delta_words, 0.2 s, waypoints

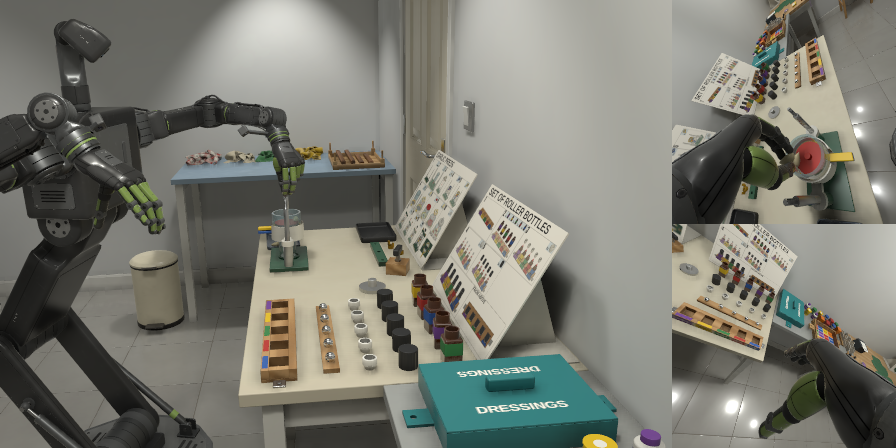R -379 285 1036, -1 100 0, 98 1 -18, 96, tips 15 -12 123, 21 106 124, 4 106 125, -13 107 122, -28 104 102. L -159 386 1712, -1 100 0, -48 0 88, 9, tips 15 -35 124, 24 -60 125, 7 -59 125, -10 -42 56, -22 -42 51. Base. Camera 597, -1 28 96, 100 3 0

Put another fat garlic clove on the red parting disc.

R away 1 tipaway 0t500500500 L left 1 down 25 tipaway 0 close 9t501489497i499504498m500504498r500500500l501501501 B499499500
